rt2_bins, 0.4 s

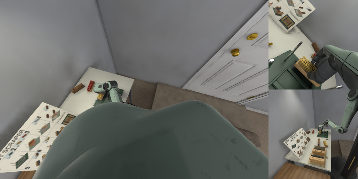R 583 26 91, 21 3 -98, 67 72 17, 28, tips 21 33 148, 27 82 150, 5 80 149, -16 77 145. Base. Camera 84 -35 890, 39 -25 -89, -55 -83 0

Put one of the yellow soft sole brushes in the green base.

0 128 129 125 126 130 129 225 128 128 128 128 128 128 128 128 128 128 128 128 128 128 128
